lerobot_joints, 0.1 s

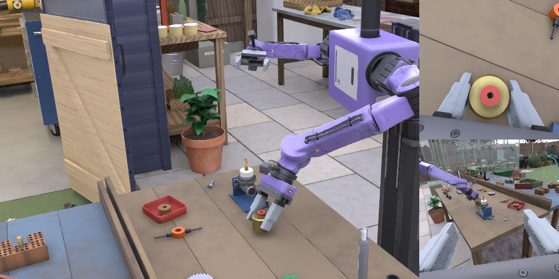R joints 131 116 52 128 -8 -65 117, 397 -252 1060, 33 94 -7, 94 -33 11, 94. L joints 128 75 27 110 33 54 65, 544 454 815, 56 24 -79, 40 -92 0, 51. Torso joints 689. Camera 822 1690 1543, -12 -93 -36, -99 15 -6
{"right_j1.pos": 131.3, "right_j2.pos": 115.8, "right_j3.pos": 51.8, "right_j4.pos": 128.2, "right_j5.pos": -8.0, "right_j6.pos": -64.6, "right_j7.pos": 116.7, "right_grip.pos": 100, "left_j1.pos": 127.5, "left_j2.pos": 75.4, "left_j3.pos": 27.1, "left_j4.pos": 109.7, "left_j5.pos": 33.1, "left_j6.pos": 53.7, "left_j7.pos": 64.8, "left_grip.pos": 54, "t1.pos": 689.1}

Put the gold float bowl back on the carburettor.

{"right_j1.pos": 131.3, "right_j2.pos": 115.8, "right_j3.pos": 51.7, "right_j4.pos": 128.2, "right_j5.pos": -8.0, "right_j6.pos": -64.6, "right_j7.pos": 116.7, "right_grip.pos": 100, "left_j1.pos": 132.5, "left_j2.pos": 78.1, "left_j3.pos": 26.5, "left_j4.pos": 111.3, "left_j5.pos": 35.5, "left_j6.pos": 56.5, "left_j7.pos": 57.9, "left_grip.pos": 43, "t1.pos": 689.2}
